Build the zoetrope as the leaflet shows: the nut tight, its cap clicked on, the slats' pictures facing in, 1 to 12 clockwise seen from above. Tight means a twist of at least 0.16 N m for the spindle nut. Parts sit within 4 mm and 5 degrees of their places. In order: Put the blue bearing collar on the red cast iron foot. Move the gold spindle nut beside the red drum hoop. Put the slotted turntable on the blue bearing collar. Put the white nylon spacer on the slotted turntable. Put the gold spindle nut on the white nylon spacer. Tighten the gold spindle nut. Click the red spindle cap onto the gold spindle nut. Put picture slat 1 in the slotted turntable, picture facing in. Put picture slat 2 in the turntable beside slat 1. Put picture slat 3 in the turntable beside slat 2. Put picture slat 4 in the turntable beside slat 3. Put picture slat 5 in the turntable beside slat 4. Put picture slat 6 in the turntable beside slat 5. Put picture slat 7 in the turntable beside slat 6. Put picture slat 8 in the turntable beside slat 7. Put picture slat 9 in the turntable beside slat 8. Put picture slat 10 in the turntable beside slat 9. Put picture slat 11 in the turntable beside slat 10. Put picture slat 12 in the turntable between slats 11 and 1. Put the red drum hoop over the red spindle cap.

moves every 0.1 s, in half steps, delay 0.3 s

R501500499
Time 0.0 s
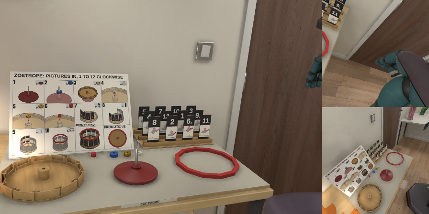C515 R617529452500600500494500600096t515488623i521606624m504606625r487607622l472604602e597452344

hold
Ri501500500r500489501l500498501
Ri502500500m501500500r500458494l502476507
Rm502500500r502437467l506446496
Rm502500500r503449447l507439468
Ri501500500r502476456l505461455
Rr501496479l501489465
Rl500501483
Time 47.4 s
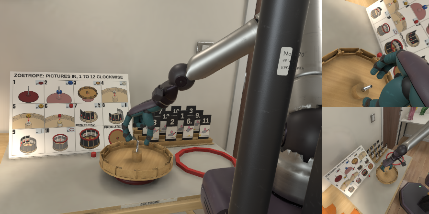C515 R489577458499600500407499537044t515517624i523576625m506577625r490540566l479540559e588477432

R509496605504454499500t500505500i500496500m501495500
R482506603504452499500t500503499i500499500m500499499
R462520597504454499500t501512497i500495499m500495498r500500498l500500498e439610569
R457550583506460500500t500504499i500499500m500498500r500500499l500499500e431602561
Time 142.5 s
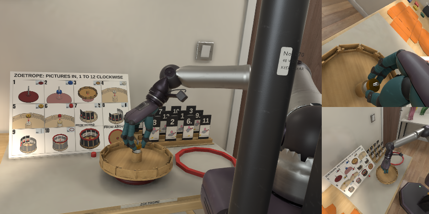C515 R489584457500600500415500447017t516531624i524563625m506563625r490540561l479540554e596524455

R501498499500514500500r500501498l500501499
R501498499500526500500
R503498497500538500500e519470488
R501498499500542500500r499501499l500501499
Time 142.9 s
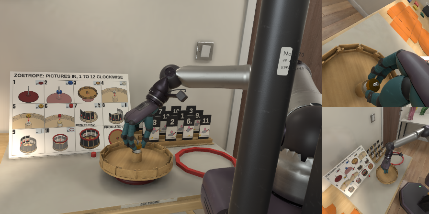C515 R489584457500600500415500447017t515531624i524563625m506563625r491540558l479540553e596523455

R501498499500544500500
R500498500501544501500
R500498500501544501500t508526490m499486494r500502499
R501498501501542501500e501440477
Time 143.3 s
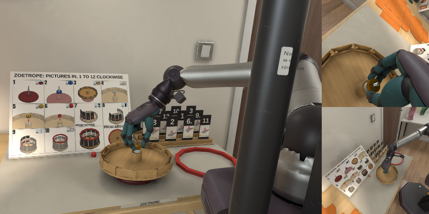C515 R489584457500600499406500466016t512531624i524562625m506563625r490541557l478541551e599519453

R501498501500530500500
R501500499500492500500t511526490
hold
Rt513526490
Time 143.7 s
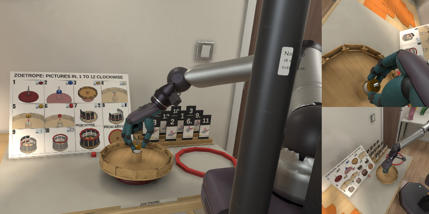C515 R489584456500600500401499489016t510531623i525561625m506564625r490543556l478542551e600510450

hold
hold
Rt508518494i498492497m500490496
Rt502504499i499498499m500498499
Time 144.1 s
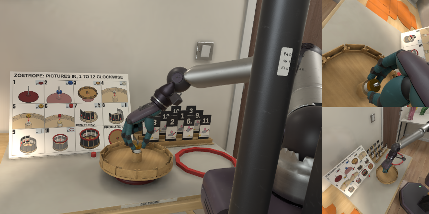C515 R489584456500600500402499483016t511531623i525561625m506564625r490543556l478542551e601512451

Rt500498500i500501500m500501500
Rt500497500i500504500m500504500
R501498499t501494500i500507500m500506500r500499501l500500501
Rt503493500i500509500m500507500r500498504l500500503
Ri499506500m500504500l500499503
Rt503498501m500501500r500499507l501498505
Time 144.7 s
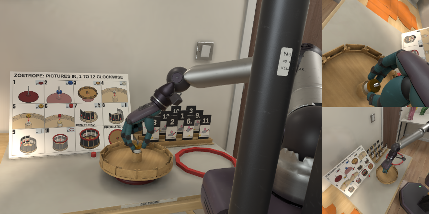C515 R489584456500600500402500482021t511528624i525563625m506566625r490543556l478542551e601512451

Rr500499505l500499503
Rr500500504l500500503
Rr500500502l500500502
Ri500500501r500500502
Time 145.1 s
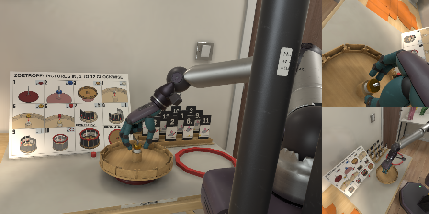C515 R489584457500600500402500483034t514522624i524571625m506571625r490541562l478540556e601512451

hold
Rl501500501
hold
R501482499
R501460499t500502500i500497500m500498500l500499501
R494424503501498501500t500505499i500496499l500499500
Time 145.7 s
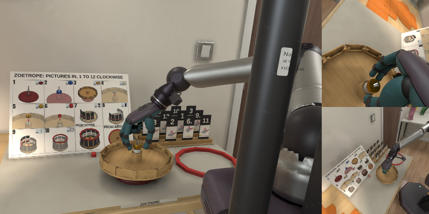C515 R489584456500600500402500483034t515522625i524571626m506571625r490540566l479540559e601512451

R484398510503494500500t500502500i500498500m500499500l500499501
R457414527504488502500m500499500
R427456548507478502500
R404506564510472502500e397556546
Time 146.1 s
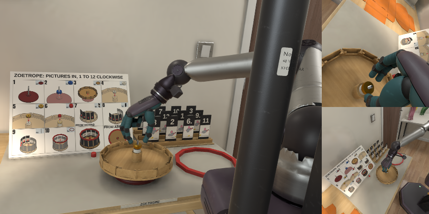C515 R489577457499600500402499482029t515525624i524568625m506569625r490540566l479539559e601509450

R394540571511468503500e382576547
R394558571513468505500e377584540
R397566568513470505500e372584528
R400574566513470505500e374586516
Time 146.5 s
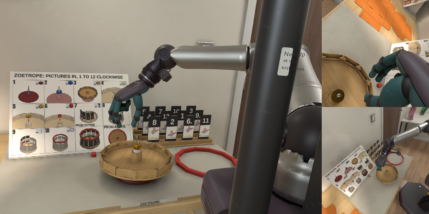C515 R477570465498600504404500470029t515525625i524569626m506569625r490540566l479539560e591510453

R407582562511472506500
R427582548510478504500
R453576531507486504500
R477554516
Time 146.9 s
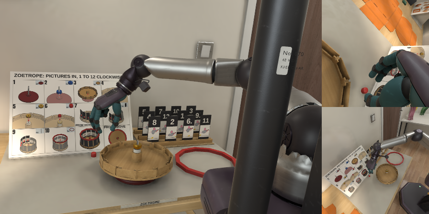C515 R459581477495599509411500454029t515525625i524569626m506569625r490540566l479539560e570524458

R493530507
hold
R501502499
hold
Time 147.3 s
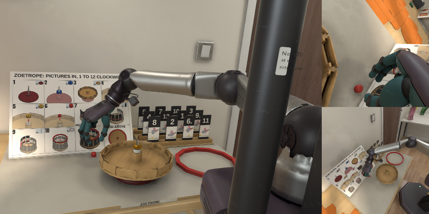C515 R450594483492599512415500447029t515525625i524569626m506569625r490540566l479539560e556535458

hold
R500512497501498499500
R499528496
R499544496
R499550496
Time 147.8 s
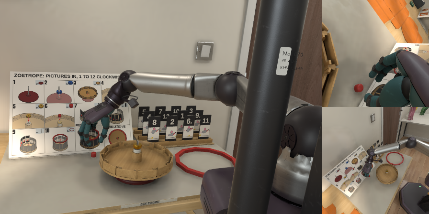C515 R450594483492599512415500447029t515525625i524569626m506569625r490540566l479539560e556535458

R500548497
R500540497e493532498
R501526499
hold
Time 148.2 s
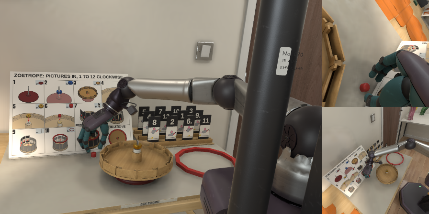C515 R450601483492599513416501446029t515525625i524569626m506569625r490540566l479539560e555538458

hold
hold
Ri500501500
Rt500506500i500494500m500495500
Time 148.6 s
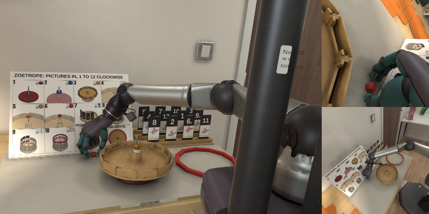C515 R449605483492599513416500446029t515525625i524568626m506569625r490540566l479539560e554542458

hold
Rt500506500m500495500
Rt500505500i500492499m500495500
Rt500505500i500493499m500495500
Rt500505500i500493500m500495500
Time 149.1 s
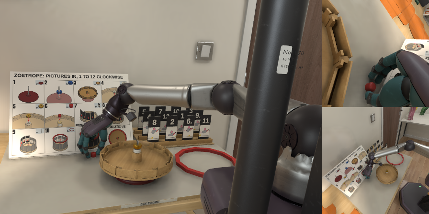C515 R449605483492599512416500446020t515529625i524565626m506564625r490540566l479539560e554542457

Rt500500499i499499500m500495500
Rt501505498i499497499m500498499l500500499
Rt501513495i498494497m500496497r500500498l500501498
Rt502521493i498490496m499493496r500500497l501500497
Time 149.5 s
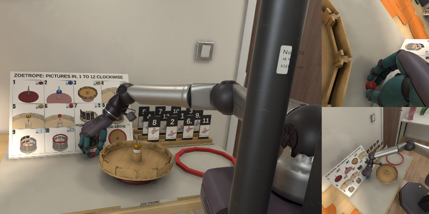C515 R449605483492599512416500446012t515533625i524560626m506560626r490540566l479539560e554542457

R504502499t502521493m499492496l501501497
Rt502519493i499489496r500500497
Rr500500497l501500498
Rt502518494i498489496l500500498
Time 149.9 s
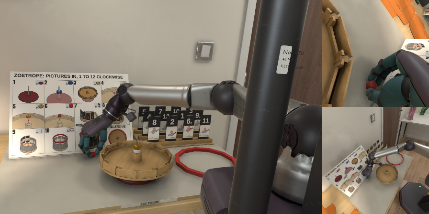C515 R449605483492599512416500446009t515535624i523560625m506559625r490540563l479539557e554542457

Rr500500497l500500498
hold
R503498500r500501497l500501498
R503480500
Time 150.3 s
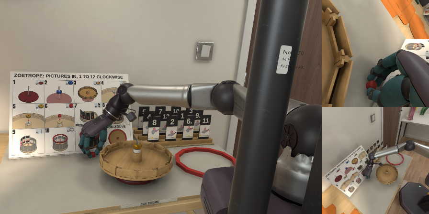C515 R449605483492599513416500446009t514535624i524560625m506559625r490540560l479540555e554542458

R506456497501502501500
R517422489501510501500r499501498l500501498
R530400479501518501500
R547404469500530500500
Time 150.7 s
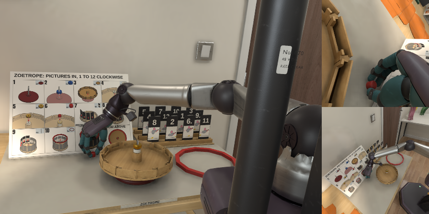C515 R449605483492599513416500446009t514535624i524560625m506559625r490541558l479541553e554542458

R560422459500540500500e591412499
R568444452500546500500
R570456449500548500500
R570460449499548501500
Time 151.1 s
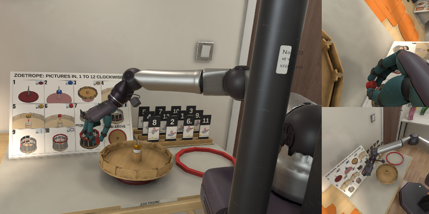C515 R456588479494599514409500459009t514535624i524560625m506559625r490542556l478541551e566527459

R572462451499548501500
R573462452497550500500
R572462451499550499500e534366429
R570464452499550499500e522362416
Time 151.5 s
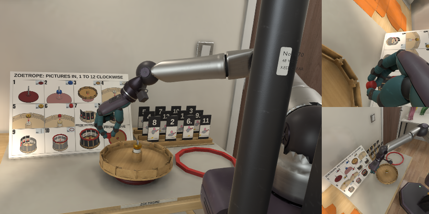C515 R466582472497599516402500482009t514535624i524560625m506559625r490542556l478541551e577514456

R570466452500548500500e508364401
R570468452500548500500e494366387
R567476455500546500500e483378381
R553496463500536500500e470410405
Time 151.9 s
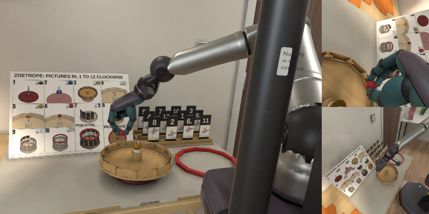C515 R479576463502599515401500514009t514535624i524560625m506559625r490542556l478541551e584486441

R537518475500524500500e460444435
R519522488e468472470
R509514495500506500500e482488487
hold
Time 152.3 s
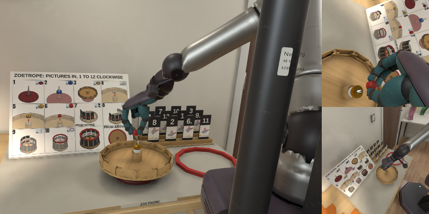C515 R488574457505599515406500533009t514535624i524560625m506559625r490542556l478541551e582471426

R503500497500502500500
hold
hold
hold
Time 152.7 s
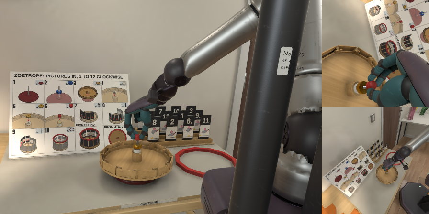C515 R489576457506599514407500537009t514535624i524560625m506559625r490542556l478541551e578467422

R503498497
R503496497499500501500
R504498496
R503500497
R502504496
R502506496
R503506497
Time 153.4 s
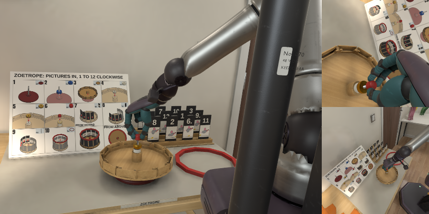C515 R489576456505599514407500538009t514535624i524560625m506559625r490542556l478541551e578467422

R503504500
R501504499
R501504499
R501504499
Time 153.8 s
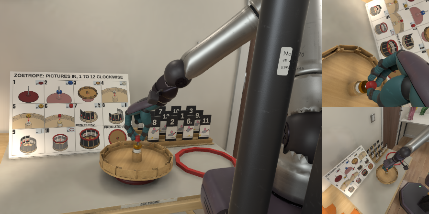C515 R490577456506599514407500538009t514535624i524560625m506559625r490542556l478541551e577467422

hold
hold
hold
R503502497
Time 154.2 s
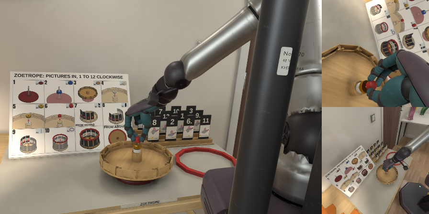C515 R489578456505599514407500537009t514535624i524560625m506559625r490542556l478541551e576468423

R502506496
R502510496
R503512497
R503512497
R503514497
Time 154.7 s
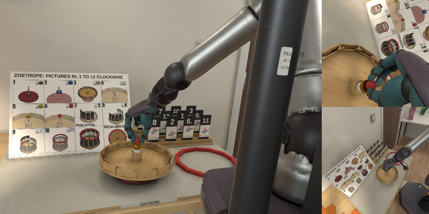C515 R489579456505599514407500538009t514535624i524560625m506559625r490542556l478541551e576467423

hold
R503510497
hold
hold
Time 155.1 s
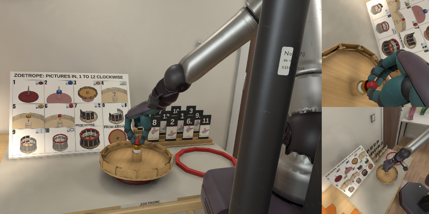C515 R489580456505599514407499537008t513535624i523559625m506558624r490542556l478541551e574467422

R503504497
R503498497
hold
R503498497
hold
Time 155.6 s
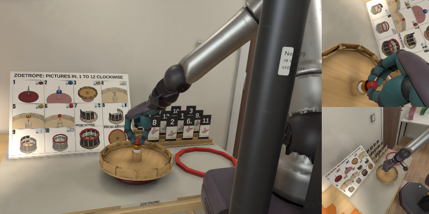C515 R489580456505599514407499537008t513535624i523559625m506558624r490542556l478541551e574467422

hold
hold
Rt503514495i499492497m500495498r500501500
Rt501505498i500497499m500498499
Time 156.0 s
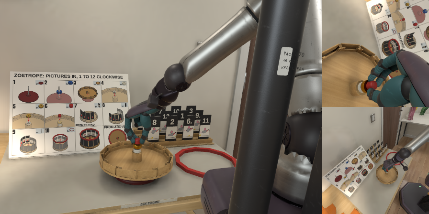C515 R489580456505599514407500538009t514535624i523560625m506558624r490542556l478541551e575467422

Rt500499500i500501500m500501500r500499500
Rt500497500i500503500m500503500r500499500
Rt500495500i500505500m500505500
Rt501490500i500510500m500510500r500500503l500500503
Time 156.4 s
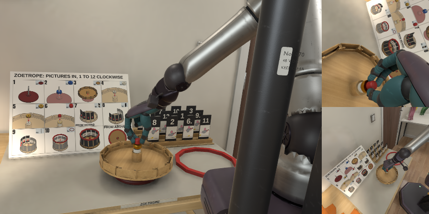C515 R489580456505599514407500538010t514534624i524560625m506559625r490542556l478541551e575467422

Rt501492500i500507500m501510500r500499504l500499503
Rt501496500i500503500m501505500r500499507l501498506
Rl500499504
Rr500499503l500500503
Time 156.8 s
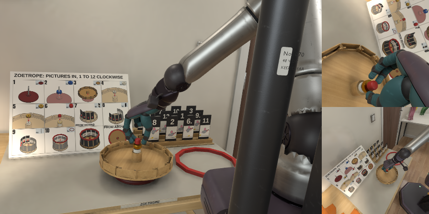C515 R489580456505599514407500538025t514527624i524568625m506567625r490541558l478541552e575467422

Rm500499501r500500502l500500502
Rr500500502
hold
Rr500500502l501500501
hold
R501494499
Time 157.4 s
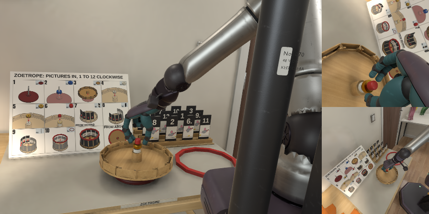C515 R489580456505599514407500538029t515525624i524569625m506569625r490540565l478540558e575467422

R501484499l500499501
R503474500
R504470499
R503474497
hold
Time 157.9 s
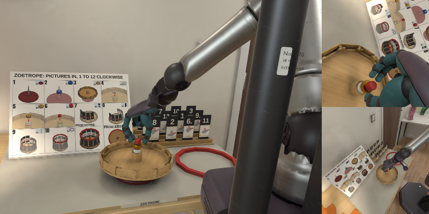C515 R489579456505599514407500537029t515525624i524569625m506569625r490540566l479539560e575467422

R501492499
hold
hold
hold
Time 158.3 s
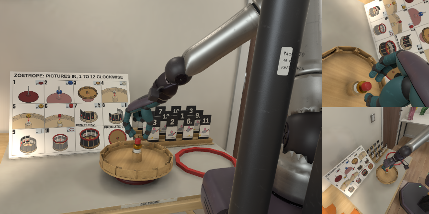C515 R489575456505599514407500538029t515525624i524569625m506569625r490540566l479539560e578467421

Rt500499501i500502501
Rt500491502i500511503m500506501r500499505l500500501
Rt500478502i499522502m499518502r499502525l501497512
Rt500469499i497531499m498527501r497527550l499510537
Rt501472497m498529499r498558549l494542547
Ri498515497m498521498r499558529l492563530
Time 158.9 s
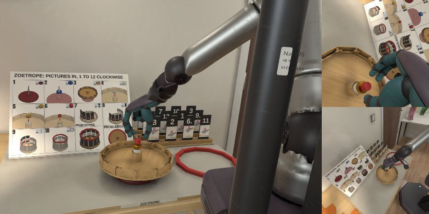C515 R489575456505599514407500538039t515520626i524576627m506572626r490539570l479538561e579467421

Rm499511498r500542505l494552506
Rr500519498l499525494
Rl500510495
R508496509500504500500t500511501i500485501m500488500r500490499l501478504
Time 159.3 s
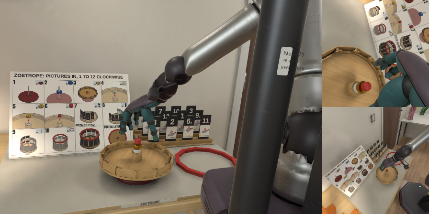C515 R489575456505599514407500538096t515489623i521604625m504604626r488594624l472587609e579467421

R516494529500508500500i500484501r500489500l500475505
R530490560499514501500t499514500i500487500m500488500r500489500l500478504
R545486590497520503500t499512500i500489500m500488500r500489500l500486500
R555484613496526504500t500513500i500487500m500488500r500489500l500489500
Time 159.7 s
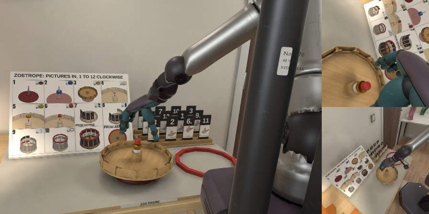C515 R490575457506599514408500538089t516494624i521597626m504600625r488599622l472589608e579467421

R561482624496528504500t500514500i500487500m500488500r500489500l501495500
R561480627494530503500t500512500i500488500m500488500r500488500l500496500e553544538
R562480629494530503500t500510500i500488500m500488500r500488500e549546539
R562480629496530504500t500510500i500488500m500488500r500488500l500498500e542546538
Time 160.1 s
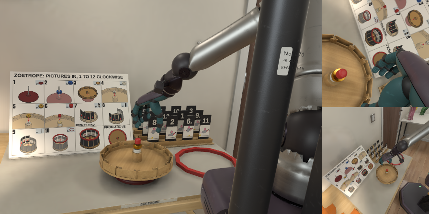C515 R497573472506599511413500549058t515510624i521580625m504585625r488586622l472568609e585470425

R564480630496530504500t500510500i500495500m500488500r500487500e533544535
R564482630497530506500t500509500i500496500m500495500r500494500e525544534
R564480630497530506500t500504500i500498500m500495500r500494500e516546534
R564482630497530506500i500499500m500499500e509548536
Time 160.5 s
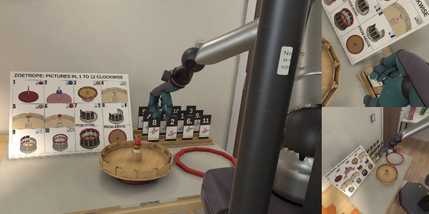C515 R508569496505600506424500565027t515525624i521565625m504568625r488569622l472566609e594479433

R562480629496530504500t500504499i500497499m500497499e503550538
R562480629496530504500t500500499i500499500m500499500e496552540
R561480627498530504500t501506498i500496499m500498499e489552541
R557484614498528504500t501511497i500494498m500497499
